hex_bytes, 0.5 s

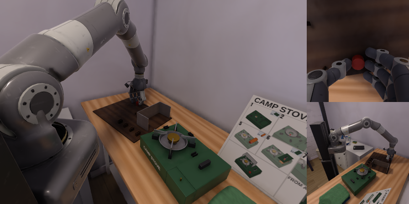R -80 472 917, -3 100 4, -59 -5 81, 27, tips 0 -25 176, 30 24 178, 0 25 178, -30 24 178. Base. Camera 508, 2 46 89, 100 -5 0

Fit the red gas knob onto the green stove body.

800800800800800800F098008847D58007D37EC8007BE7E08007D37EC800800800
